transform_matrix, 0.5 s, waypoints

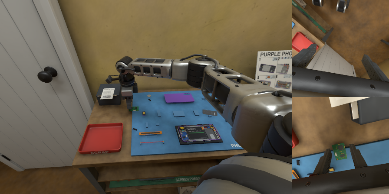R 544 -251 46, 0 0 -100, 85 -52 0, 44. L 300 150 306, 0 0 -100, 0 100 0, 110. Base. Head -35 39. Camera 110 -49 477, 63 -44 -64, -57 -82 0
right matrix: 0.520 0.854 0.004 0.544 0.854 -0.520 0.001 -0.251 0.002 0.003 -1.000 0.046; gripper: 0.044
left matrix: -1.000 0.000 0.000 0.300 0.000 1.000 0.000 0.150 0.000 0.000 -1.000 0.306; gripper: 0.110
base: 0.000 0.000 0.000
head: -0.611 0.689

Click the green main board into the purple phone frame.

right matrix: 0.530 0.848 0.001 0.539 0.848 -0.530 -0.001 -0.249 -0.001 0.001 -1.000 0.032
left matrix: -1.000 0.000 0.000 0.300 0.000 1.000 0.000 0.150 0.000 0.000 -1.000 0.305
head: -0.609 0.689
